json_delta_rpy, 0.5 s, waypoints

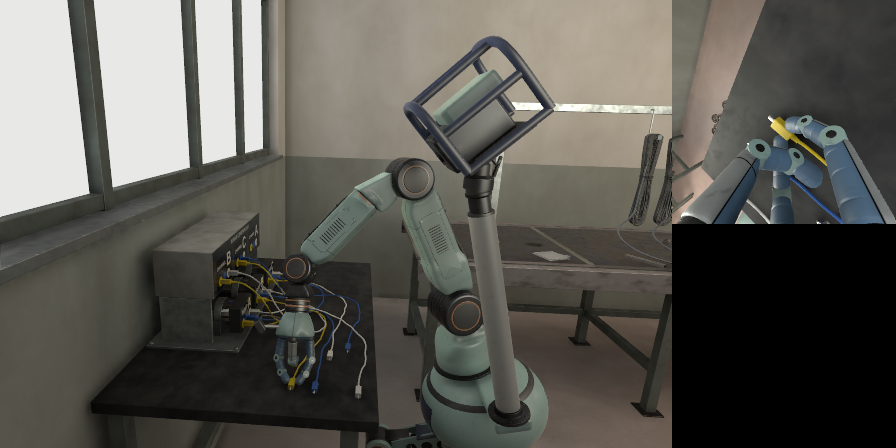R 389 201 19, 1 42 -91, 0 -91 -42, 22, tips 0 28 102, 13 3 147, -15 4 149. Base. Camera 253 1047 599, 5 -97 -24, -100 -6 3

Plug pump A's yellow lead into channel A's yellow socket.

{"arm": {"position": {"x": 0.0, "y": -0.3, "z": -0.1}, "grip": 0.20, "thumb": {"thumb_x": 0.0, "thumb_y": -0.1, "thumb_z": 0.1}, "index": {"index_x": 5.4, "index_y": 3.6, "index_z": 0.3}, "middle": {"middle_x": -4.4, "middle_y": 2.7, "middle_z": 2.5}}, "base": {"forward": 0.1, "left": 0.0, "turn_left": 0.0}}
